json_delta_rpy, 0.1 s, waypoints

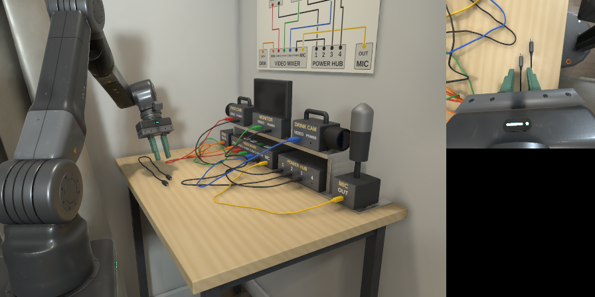R 340 402 72, 14 -43 -89, -95 -30 0, 26. Base. Camera 207 -629 375, 30 91 -27, 95 -32 -3

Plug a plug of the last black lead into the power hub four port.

{"arm": {"position": {"x": 6.2, "y": -12.7, "z": -20.0}, "rotation": {"roll": 0.1, "pitch": 0.1, "yaw": 0.1}}, "base": {"forward": 0.2, "left": 0.0, "turn_left": 0.0}}
